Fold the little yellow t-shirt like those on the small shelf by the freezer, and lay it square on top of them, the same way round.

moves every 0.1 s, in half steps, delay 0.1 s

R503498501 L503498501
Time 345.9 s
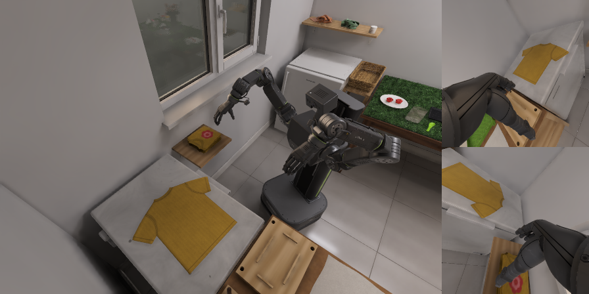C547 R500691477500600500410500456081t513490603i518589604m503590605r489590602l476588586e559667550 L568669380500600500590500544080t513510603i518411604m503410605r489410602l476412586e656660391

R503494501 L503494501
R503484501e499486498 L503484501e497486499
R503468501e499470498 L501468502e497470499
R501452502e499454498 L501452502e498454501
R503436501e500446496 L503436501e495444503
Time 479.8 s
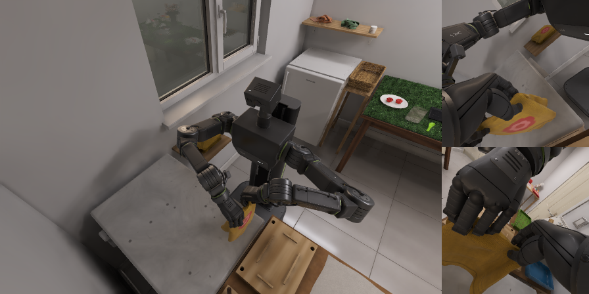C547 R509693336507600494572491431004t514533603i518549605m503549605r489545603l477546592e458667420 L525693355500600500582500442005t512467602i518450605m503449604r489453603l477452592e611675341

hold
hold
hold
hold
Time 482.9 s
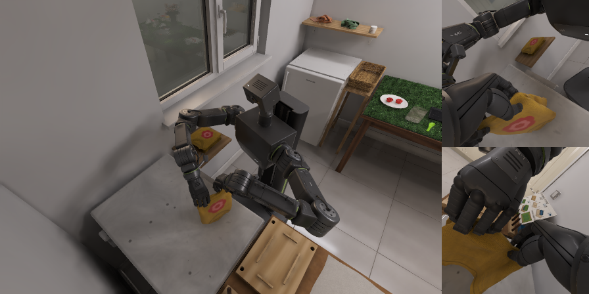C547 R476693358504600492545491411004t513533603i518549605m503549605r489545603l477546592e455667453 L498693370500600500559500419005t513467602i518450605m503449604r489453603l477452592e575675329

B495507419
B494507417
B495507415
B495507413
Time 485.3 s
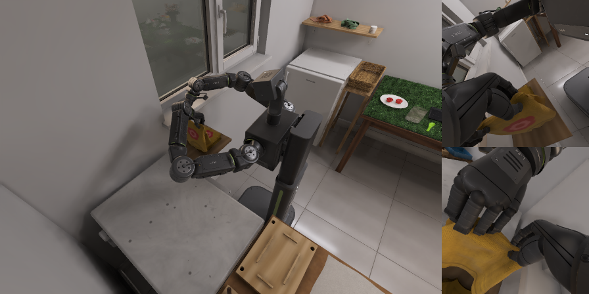C547 R446693485494600493434491425004t512533603i518549605m503549605r489545603l477546592e527667540 L466693469500600500446500416005t513467602i518450605m503449604r489453603l477452592e456675382

hold
hold
hold
hold
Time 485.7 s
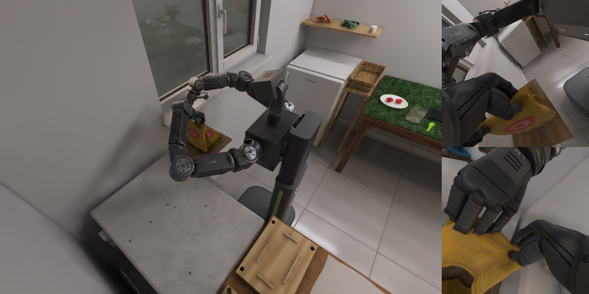C547 R447693485494600493434491425004t512533603i518549605m503549605r489545603l477546592e528667540 L466693470500600500446501416005t513467602i518450605m503449604r489453603l477452592e455675383

hold
hold
hold
hold
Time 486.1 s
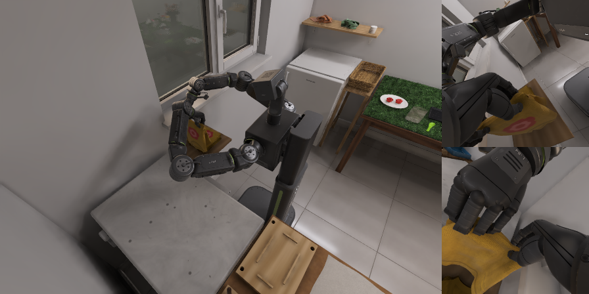C547 R447693485494600493434491426004t512533603i518549605m503549605r489545603l477546592e528667540 L466693470500600500446500416005t513467602i518450605m503449604r489453603l477452592e455675383

hold
hold
hold
hold
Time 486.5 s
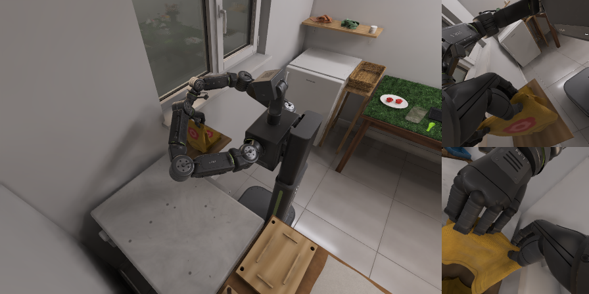C547 R447693485494600493434491425004t512532603i518549605m503549605r489545603l477546592e528667540 L466693470500600500446500416005t513467602i518450605m503449604r489453603l477452592e455675383

hold
hold
hold
hold
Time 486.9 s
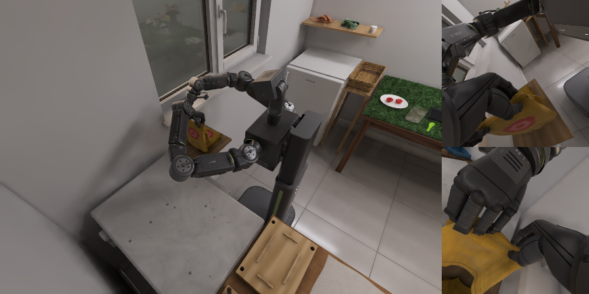C547 R447693485494600493434491425004t512533603i518549605m503549605r489545603l477546592e528667540 L466693470500600500446500416005t513467602i518450605m503449604r489453603l477452592e455675383

hold
hold
hold
hold
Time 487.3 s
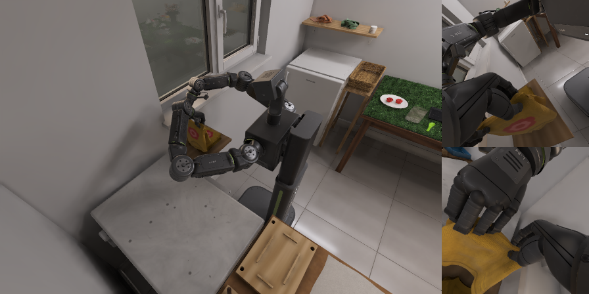C547 R447693485494600493434491425004t512533603i518549605m503549605r489545603l477546592e528667540 L466693470500600500446500416005t513467602i518450605m503449604r489453603l477452592e455675383

hold
hold
hold
hold
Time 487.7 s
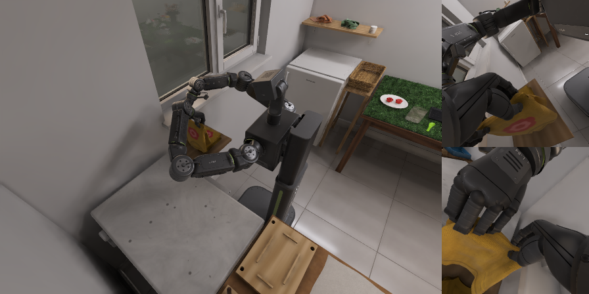C547 R447693485494600493434491425004t512533603i518549605m503549605r489545603l477546592e528667540 L466693470500600500446500416005t513467602i518450605m503449604r489453603l477452592e455675383

hold
hold
hold
hold
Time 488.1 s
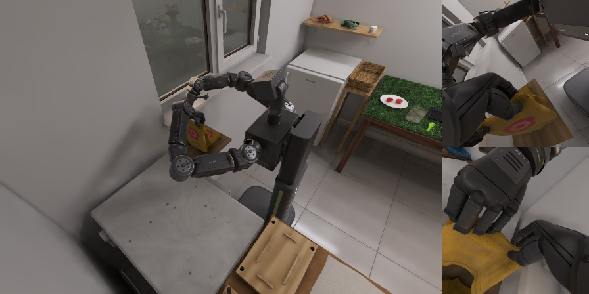C547 R447693485494600493434491425004t512533603i518549605m503549605r489545603l477546592e528667540 L466693470500600500446500416005t513467602i518450605m503449604r489453603l477452592e455675383

hold
R500502500501500502500 L500502500501500502500
R496504497502498504500 L495506498502498504500
R492506498505498504500 L490510498503498505500
R489508497505498504500 L487512498503498505500
R487510498506498506500 L487514498503500505500
